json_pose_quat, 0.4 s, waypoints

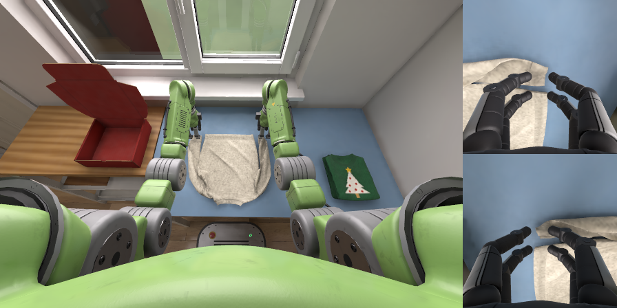R 585 -158 56, 0 0 -100, -100 0 0, 26, tips 18 -21 146, 18 21 147, -18 21 147, -18 -21 146. L 585 178 55, 0 0 -100, 100 0 0, 26, tips 19 21 146, 18 -21 147, -18 -21 146, -18 21 146. Base. Head 0 62. Camera 99 0 743, 47 0 -88, 0 -100 0
{"right": {"position": [0.585, -0.158, 0.056], "rotation": [0.000, -0.707, 0.707, 0.001], "gripper": 0.026, "thumb": [0.018, -0.021, 0.146], "index": [0.018, 0.021, 0.147], "middle": [-0.018, 0.021, 0.147], "ring": [-0.018, -0.021, 0.146]}, "left": {"position": [0.585, 0.178, 0.055], "rotation": [0.001, 0.707, 0.707, -0.001], "gripper": 0.026, "thumb": [0.019, 0.021, 0.146], "index": [0.018, -0.021, 0.147], "middle": [-0.018, -0.021, 0.146], "ring": [-0.018, 0.021, 0.146]}, "base": [0.000, 0.000, 0.000], "head": [0.000, 1.082]}

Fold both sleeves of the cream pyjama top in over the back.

{"right": {"position": [0.572, -0.168, 0.017], "rotation": [0.001, -0.707, 0.707, 0.001], "gripper": 0.027, "index": [0.018, 0.022, 0.147]}, "left": {"position": [0.582, 0.178, 0.018], "rotation": [-0.003, 0.707, 0.707, 0.001], "index": [0.018, -0.021, 0.146], "ring": [-0.018, 0.021, 0.147]}}
